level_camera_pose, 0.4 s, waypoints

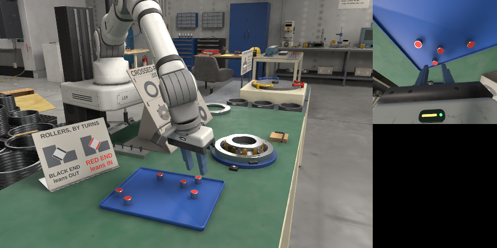R 24 335 665, 19 95 23, -78 0 63, 32. Base. Camera 389, 0 31 95, 100 1 0
R506584416519595523422500563032 B500500500

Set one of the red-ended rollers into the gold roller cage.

R506592416519595523422500563032
